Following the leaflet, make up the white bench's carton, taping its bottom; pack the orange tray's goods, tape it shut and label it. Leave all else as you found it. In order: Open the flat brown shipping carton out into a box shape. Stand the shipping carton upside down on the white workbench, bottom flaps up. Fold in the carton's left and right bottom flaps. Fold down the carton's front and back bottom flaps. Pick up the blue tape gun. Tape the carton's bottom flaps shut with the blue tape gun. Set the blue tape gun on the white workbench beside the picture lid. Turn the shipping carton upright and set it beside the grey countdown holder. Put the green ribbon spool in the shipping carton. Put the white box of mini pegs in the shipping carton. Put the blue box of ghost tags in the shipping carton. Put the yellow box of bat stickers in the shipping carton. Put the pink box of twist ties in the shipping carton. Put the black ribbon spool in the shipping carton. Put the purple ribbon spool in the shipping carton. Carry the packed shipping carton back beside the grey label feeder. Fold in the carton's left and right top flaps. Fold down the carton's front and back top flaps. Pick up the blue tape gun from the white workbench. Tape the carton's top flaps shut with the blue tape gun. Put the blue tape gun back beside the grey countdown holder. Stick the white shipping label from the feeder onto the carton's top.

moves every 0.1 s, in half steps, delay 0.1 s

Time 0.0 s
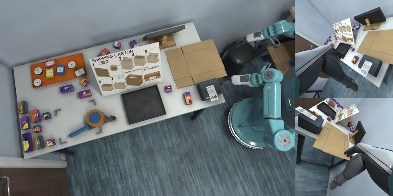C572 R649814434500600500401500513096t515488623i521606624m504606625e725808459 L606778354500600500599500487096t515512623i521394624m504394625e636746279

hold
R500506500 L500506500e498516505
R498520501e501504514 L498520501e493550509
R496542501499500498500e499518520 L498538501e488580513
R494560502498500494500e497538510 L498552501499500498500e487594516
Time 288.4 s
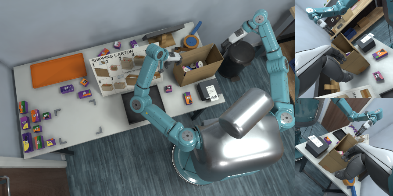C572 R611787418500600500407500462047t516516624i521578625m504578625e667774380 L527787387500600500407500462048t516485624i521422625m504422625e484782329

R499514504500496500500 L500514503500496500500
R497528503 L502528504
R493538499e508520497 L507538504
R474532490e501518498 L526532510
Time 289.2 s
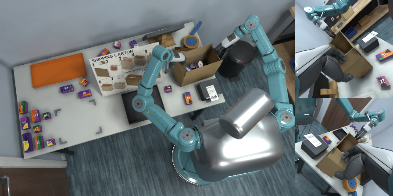C572 R603795415499600500408499461046t516516624i521578625m505576625e665778380 L535796391500600500408500461047t516485624i521422625m504424624e486787331

R468530491 L532528512499504502500m500496501
R475532492500504497500m499504501 L526532510499504502500m500496501
R480534493 L520534507m500496501
R486536495 L516536506500504500500
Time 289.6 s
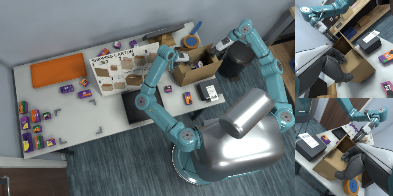C572 R597801413500600500407500464047t516516624i521577625m504578625e663782380 L541801393500600500407500463047t516485624i521423625m504422625e490789334

R489540498500502500500m500502500 L510540504
R496544502i500503500 L504544501i500498501
R503546503 L498546499
R510548504 L491548498
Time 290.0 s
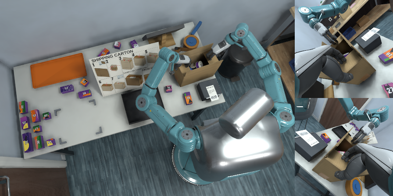C572 R595809412499600499407499464047t516516624i521578625m504578625e662787379 L543809394500600501407501464048t516485624i521422626m504422625e491793333

R517548507i500500501 L484546494
R523536510i500499500 L475536492
R528524511 L471524491i500501499
R526514510m500499500 L474514490m500501500
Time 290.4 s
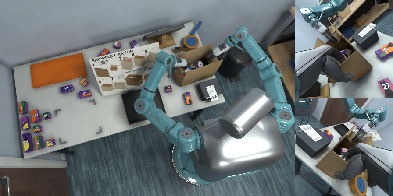C572 R598816413499600500407499464050t516516624i521580626m504581625e665791378 L540816393500600501407501464050t516485624i521420626m504419626e489797329

R522508509i500497500m500498500 L480508493m500502499
R513502506m500497500 L487502497i500504500m500503499
R503498503i500496500m500496500 L496498499
R488492495i500495500m500495500 L512492505i500505500m500504500
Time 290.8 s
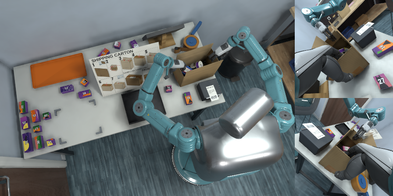C572 R601818415500600499407499464050t516516624i521580626m504581626e667792377 L537818391500600500406500465051t516485624i521419625m504420625e487798326

R475484492 L526484510
R471462493m501496499 L529462509i499504500
R474440496 L523442504
R486420498e482450511 L513420501m501501499
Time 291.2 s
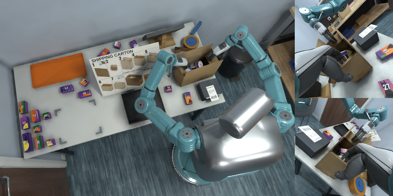C572 R597814414500600499407500464047t516516624i521577626m504578626e664790378 L541814393500600500407500464048t516485624i521422625m504422626e489796330

R496408499i500501500m500500499e486442509 L506408500i500499500m500500499
R500404500i500502500m500502500e485438508 L503404500i501498500m500499500
R500412500 L500412500
R498446499 L500446500
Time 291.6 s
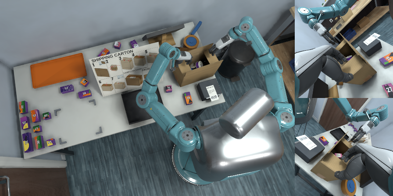C572 R595793413500600500407500464046t516516624i521577625m505577625e661778380 L543793393500600500407500464047t516485624i521423625m504423625e491787336

R500482500 L500482500m500499500
hold
R499500502
hold
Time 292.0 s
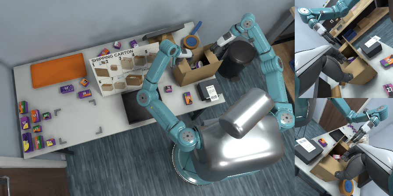C572 R595788413500600499407500464047t516516624i521578625m505578625e659774380 L543788393500600500407500464048t516485624i521422625m504422625e492783338

R498500493503500500500 L500500506502500501500
R491496465513500503500 L511498533512500505500
R484492433526498507500t499500500 L520494563523500510500
R483492413532498509500 L526492576530500511500
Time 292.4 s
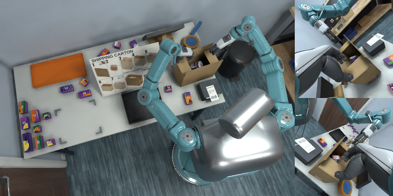C572 R594788409498600506407501464047t516516624i521578625m505578625e661776380 L544788398498600506407500464048t516485624i521422625m504422625e494782339

R481498406532500512500 L526494576533500511500
R480508405531500514500 L526500576535500512500
R481520409528500514500 L525508572533500513500
R489536443518500510500 L517528547522500509500
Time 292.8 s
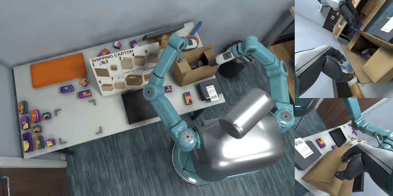C572 R590788390490595530406502465047t515516624i521578625m505578625e670783378 L549787415489595529407500464048t516485624i521422625m504422625e501779344

R495548482 L509546514e494528492
R491540516 L506542484e479526484
R487522533 L511522467
R485508538 L516510461
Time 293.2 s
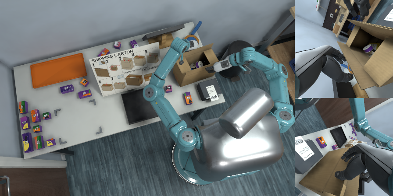C572 R588796388487593535406500465047t515516624i521578625m505578625e674790377 L551795417487593535407500464048t516485624i521422625m504422625e501784343

R487506536m499501501 L515510462
R487510536 L515516465
R488514538 L513520467
R489518533m498503502 L514524469i502500500
